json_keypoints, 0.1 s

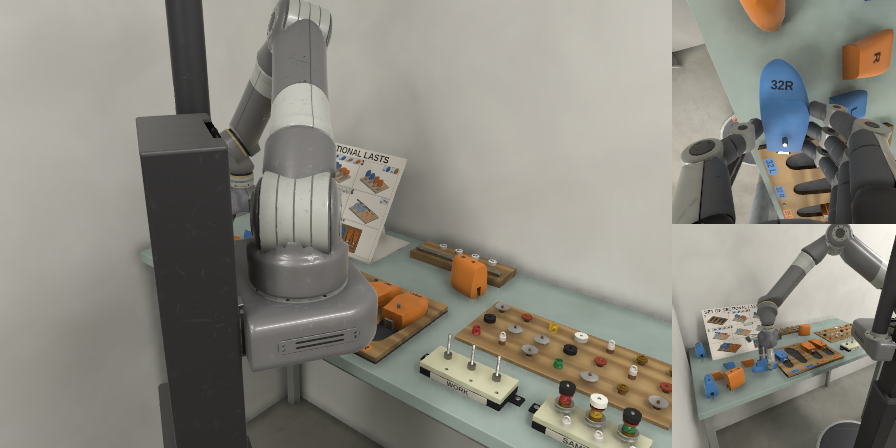R 78 583 80, 0 0 -100, 97 26 0, 54, tips 0 -39 175, 30 38 178, 0 39 178, -30 37 178. Base. Camera -142 -762 709, 30 87 -38, 95 -32 1
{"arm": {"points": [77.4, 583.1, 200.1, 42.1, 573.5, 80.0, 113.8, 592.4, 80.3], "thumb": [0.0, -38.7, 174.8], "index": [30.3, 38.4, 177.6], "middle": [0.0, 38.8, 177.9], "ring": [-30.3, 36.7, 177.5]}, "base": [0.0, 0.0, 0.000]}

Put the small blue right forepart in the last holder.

{"arm": {"points": [112.3, 557.7, 235.9, 82.1, 556.9, 116.0, 141.5, 558.3, 115.8], "thumb": [0.0, 5.0, 156.0], "index": [30.3, 12.5, 170.7], "middle": [0.0, 11.0, 170.8], "ring": [-30.3, 12.0, 171.2]}}
